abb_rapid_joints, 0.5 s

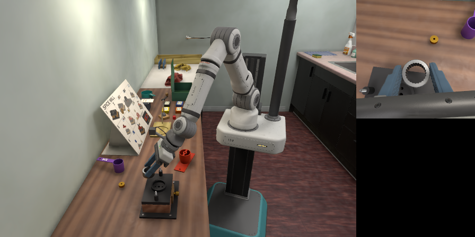R joints 19 33 110 -82 25 -66, 610 -290 125, 33 -56 -76, -87 -50 0, 47. Torso joints 545. Base. Camera 1231 91 704, -83 -33 -45, -36 93 -2
MoveAbsJ [19.0,33.5,109.6,-81.7,25.5,-65.7], vmax, fine, tool0;
g_MoveTo 46.5;
Set_torso [544.5];
Set_base [0.0,0.0,0.0];

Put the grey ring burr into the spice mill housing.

MoveAbsJ [13.2,34.3,109.7,-80.0,28.7,-62.3], vmax, fine, tool0;
g_MoveTo 40.6;
